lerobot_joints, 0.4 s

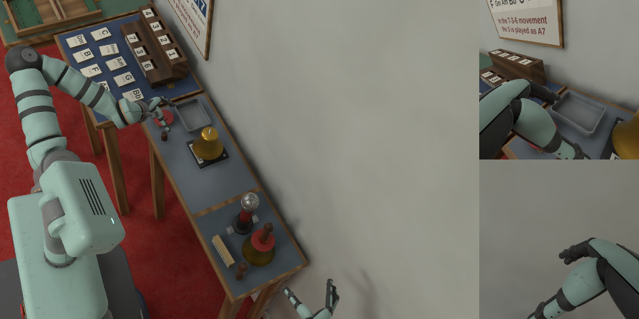R joints 43 87 -8 110 -84 39 -123, 542 -249 369, 20 93 -31, 98 -20 6, 81, tips 13 -10 103, 18 89 104, 3 90 105. L joints 77 118 -96 136 35 -56 172, 441 450 117, 59 -26 -76, -41 -91 -1, 81, tips 13 11 103, 18 -86 105, 4 -89 106. Torso joints 201. Base. Camera 167 -432 1416, 28 44 -85, 92 -36 12
{"right_j1.pos": 42.5, "right_j2.pos": 87.2, "right_j3.pos": -8.4, "right_j4.pos": 109.7, "right_j5.pos": -83.5, "right_j6.pos": 38.7, "right_j7.pos": -122.5, "right_grip.pos": 100, "right_thumb_x.pos": 12.6, "right_thumb_y.pos": -10.3, "right_thumb_z.pos": 103.3, "right_index_x.pos": 17.8, "right_index_y.pos": 89.0, "right_index_z.pos": 104.3, "right_middle_x.pos": 3.4, "right_middle_y.pos": 89.6, "right_middle_z.pos": 105.3, "left_j1.pos": 77.5, "left_j2.pos": 118.2, "left_j3.pos": -96.0, "left_j4.pos": 136.1, "left_j5.pos": 35.2, "left_j6.pos": -56.5, "left_j7.pos": 172.4, "left_grip.pos": 100, "left_thumb_x.pos": 12.6, "left_thumb_y.pos": 10.6, "left_thumb_z.pos": 103.2, "left_index_x.pos": 17.7, "left_index_y.pos": -85.8, "left_index_z.pos": 105.3, "left_middle_x.pos": 3.6, "left_middle_y.pos": -89.5, "left_middle_z.pos": 105.6, "t1.pos": 200.9, "forward.pos": 0.0, "left.pos": 0.0, "turn_left.pos": 0.0}

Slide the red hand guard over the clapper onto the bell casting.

{"right_j1.pos": 42.6, "right_j2.pos": 87.2, "right_j3.pos": -8.4, "right_j4.pos": 109.8, "right_j5.pos": -83.6, "right_j6.pos": 38.7, "right_j7.pos": -122.4, "right_grip.pos": 100, "right_thumb_x.pos": 12.6, "right_thumb_y.pos": -10.3, "right_thumb_z.pos": 103.3, "right_index_x.pos": 17.8, "right_index_y.pos": 89.0, "right_index_z.pos": 104.3, "right_middle_x.pos": 3.4, "right_middle_y.pos": 89.6, "right_middle_z.pos": 105.3, "left_j1.pos": 116.4, "left_j2.pos": 122.6, "left_j3.pos": -139.8, "left_j4.pos": 131.5, "left_j5.pos": 30.4, "left_j6.pos": -60.0, "left_j7.pos": 172.3, "left_grip.pos": 100, "left_thumb_x.pos": 12.7, "left_thumb_y.pos": 11.2, "left_thumb_z.pos": 102.8, "left_index_x.pos": 18.0, "left_index_y.pos": -89.3, "left_index_z.pos": 103.8, "left_middle_x.pos": 3.7, "left_middle_y.pos": -89.7, "left_middle_z.pos": 105.6, "t1.pos": 200.7, "forward.pos": 0.0, "left.pos": 0.0, "turn_left.pos": 0.0}
